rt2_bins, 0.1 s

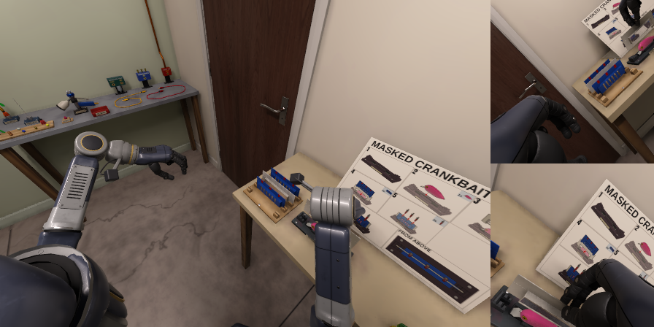R 464 -145 133, 8 -5 -100, 80 -59 10, 0, tips 15 42 125, 24 54 125, 6 54 125, -10 42 56, -22 41 51. L 483 362 163, 21 -26 -94, -61 72 -34, 30, tips 15 -24 124, 24 -69 125, 6 -70 125, -10 -40 66, -21 -39 60. Base. Camera 114 24 614, 71 19 -67, 26 -97 0

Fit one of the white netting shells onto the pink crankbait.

0 128 128 123 131 132 127 255 128 128 128 128 128 128 128 128 128 128 128 128 128 128 128 128 128 128 128 128 128 175 128 128 128 128 128 128 128 128 128 128 128 128 128 128 128 128 128 128
